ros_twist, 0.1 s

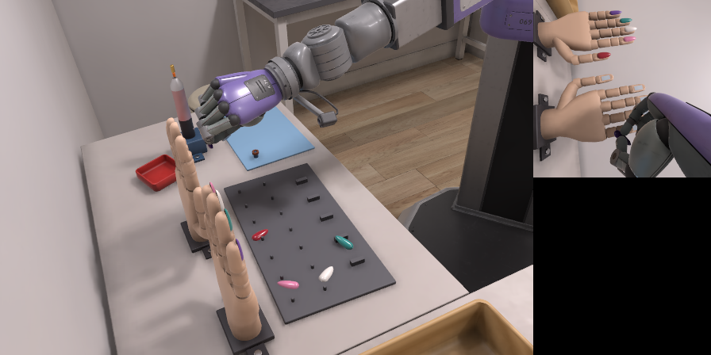R 699 -386 935, 40 -69 -61, 88 10 46, 0, tips 18 38 104, 19 56 103, 7 33 78, -8 30 70, -17 30 62. Base. Camera 1126 35 1312, -64 -47 -61, -52 85 -11

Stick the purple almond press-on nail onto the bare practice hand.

twist: {linear: {x: 0.006, y: 0.000, z: 0.037}, angular: {x: -0.51, y: 0.19, z: 0.47}}
gripper: {position: 0.000}
thumb: {thumb_x: 0.000, thumb_y: 0.000, thumb_z: 0.000}
index: {index_x: 0.000, index_y: 0.000, index_z: 0.000}
middle: {middle_x: 0.000, middle_y: 0.000, middle_z: 0.000}
ring: {ring_x: 0.000, ring_y: 0.000, ring_z: 0.000}
little: {little_x: 0.000, little_y: 0.000, little_z: 0.000}
cmd_vel: {linear: {x: 0.000, y: 0.000}, angular: {z: 0.00}}
